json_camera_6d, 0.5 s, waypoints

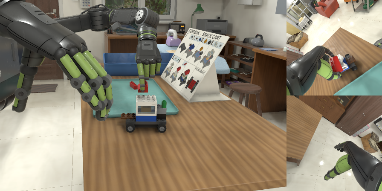R -112 13 387, -1 95 31, 100 3 -4, 96, tips 15 -12 123, 21 106 124, 4 106 125, -13 107 122, -28 104 102. L -3 -36 895, -2 95 30, -4 -30 95, 39, tips 15 -10 124, 15 -84 125, 6 -45 63, -10 -42 56, -22 -42 51. Base. Camera 1180, 2 -95 -31
{"right": {"position": [-0.112, 0.013, 0.387], "rotation": [0.043, -0.306, 0.951, 0.999, 0.026, -0.037], "gripper": 0.096, "thumb": [0.015, -0.012, 0.123], "index": [0.021, 0.106, 0.124], "middle": [0.004, 0.106, 0.125], "ring": [-0.013, 0.107, 0.122], "little": [-0.028, 0.104, 0.102]}, "left": {"position": [-0.003, -0.036, 0.895], "rotation": [-0.999, -0.012, -0.042, -0.036, -0.304, 0.952], "gripper": 0.039, "thumb": [0.015, -0.010, 0.124], "index": [0.015, -0.084, 0.125], "middle": [0.006, -0.045, 0.063], "ring": [-0.010, -0.042, 0.056], "little": [-0.022, -0.042, 0.051]}, "base": [0.000, 0.000, 0.000]}

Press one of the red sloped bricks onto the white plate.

{"right": {"position": [-0.113, 0.012, 0.388], "rotation": [0.044, -0.307, 0.951, 0.999, 0.035, -0.035], "gripper": 0.096, "thumb": [0.015, -0.012, 0.123], "index": [0.021, 0.106, 0.124], "middle": [0.004, 0.106, 0.125], "ring": [-0.013, 0.107, 0.122], "little": [-0.028, 0.104, 0.102]}, "left": {"position": [-0.005, -0.021, 0.877], "rotation": [-0.999, -0.009, -0.045, -0.041, -0.300, 0.953], "gripper": 0.024, "thumb": [0.016, -0.026, 0.123], "index": [0.016, -0.069, 0.124], "middle": [0.006, -0.045, 0.063], "ring": [-0.010, -0.042, 0.056], "little": [-0.021, -0.042, 0.051]}, "base": [0.000, 0.000, 0.000]}
